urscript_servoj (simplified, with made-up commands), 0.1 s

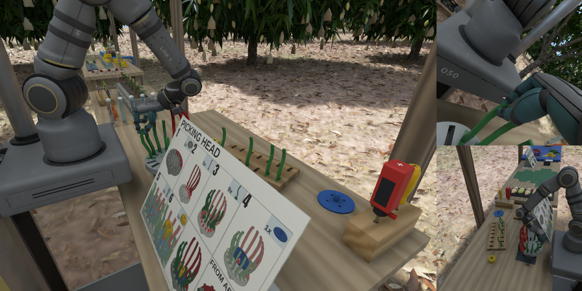R joints 31 23 27 125 13 84 -159, 244 37 180, -26 16 -95, -83 47 31, 0, tips 13 30 104, 14 46 106, 5 37 54. Torso joints 591. Base. Camera 119 -674 479, 44 77 -46, 87 -49 0
servoj([0.5350, 0.4083, 0.4698, 2.1742, 0.2303, 1.4736, -2.7764])
rq_move(255)
set_thumb([0.013, 0.030, 0.104])
set_index([0.014, 0.046, 0.106])
set_middle([0.005, 0.037, 0.054])
set_torso([0.591])
set_base([0.000, 0.000, 0.0000])

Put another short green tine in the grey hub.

servoj([0.5355, 0.4058, 0.4702, 2.1734, 0.2308, 1.4768, -2.7758])
set_thumb([0.014, 0.034, 0.103])
set_index([0.014, 0.042, 0.104])
